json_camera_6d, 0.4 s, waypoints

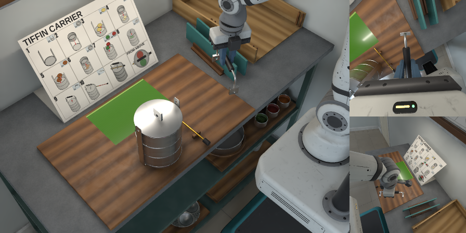R 158 -172 1267, 0 62 79, 96 -23 18, 17. Base. Camera 1105, 0 -62 -79
{"arm": {"position": [0.158, -0.172, 1.267], "rotation": [-0.288, -0.753, 0.592, 0.958, -0.228, 0.176], "gripper": 0.017}, "base": [0.000, 0.000, 0.000]}

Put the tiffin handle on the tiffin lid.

{"arm": {"position": [0.083, -0.156, 1.175], "rotation": [0.213, -0.770, 0.602, 0.977, 0.167, -0.133], "gripper": 0.000}, "base": [0.000, 0.000, 0.000]}
